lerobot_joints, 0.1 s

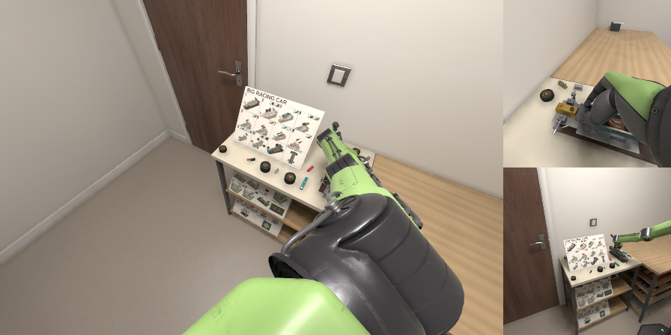R joints 22 49 30 -70 144, 299 -758 85, 21 -47 -86, -94 -35 -4, 5, tips 14 34 124, 15 64 126, 6 44 74, -10 40 66. Torso joints 813. Base. Head -38 52. Camera 106 -41 761, 49 -38 -79, -61 -79 0
{"j1.pos": 22.1, "j2.pos": 48.9, "j3.pos": 30.2, "j4.pos": -69.6, "j5.pos": 144.3, "grip.pos": 5, "thumb_x.pos": 14.3, "thumb_y.pos": 33.6, "thumb_z.pos": 124.0, "index_x.pos": 15.0, "index_y.pos": 63.8, "index_z.pos": 126.0, "middle_x.pos": 6.2, "middle_y.pos": 43.6, "middle_z.pos": 74.2, "ring_x.pos": -9.8, "ring_y.pos": 40.2, "ring_z.pos": 65.8, "t1.pos": 812.6, "forward.pos": 0.0, "left.pos": 0.0, "turn_left.pos": 0.0, "pan.pos": -37.9, "tilt.pos": 52.1}

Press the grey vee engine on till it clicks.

{"j1.pos": 21.7, "j2.pos": 48.7, "j3.pos": 30.4, "j4.pos": -69.7, "j5.pos": 144.6, "grip.pos": 5, "thumb_x.pos": 13.4, "thumb_y.pos": 31.5, "thumb_z.pos": 124.2, "index_x.pos": 16.0, "index_y.pos": 57.9, "index_z.pos": 125.0, "middle_x.pos": 6.2, "middle_y.pos": 43.5, "middle_z.pos": 74.2, "ring_x.pos": -9.8, "ring_y.pos": 40.2, "ring_z.pos": 65.9, "t1.pos": 813.0, "forward.pos": 0.2, "left.pos": 0.0, "turn_left.pos": 0.0, "pan.pos": -37.9, "tilt.pos": 52.1}
